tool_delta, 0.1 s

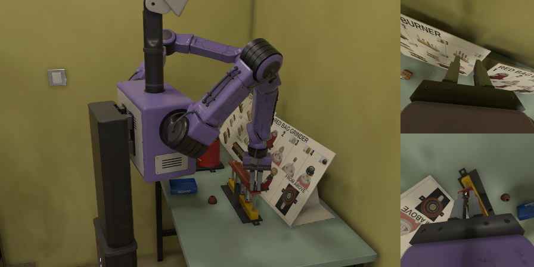R 203 679 1247, 0 100 0, -100 0 6, 13. L 272 494 1724, 42 88 20, 42 0 -91, 34. Base. Camera 814, 1 36 93, 100 -1 0

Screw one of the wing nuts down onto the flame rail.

R500501500500500501487 L500500500 B500500500
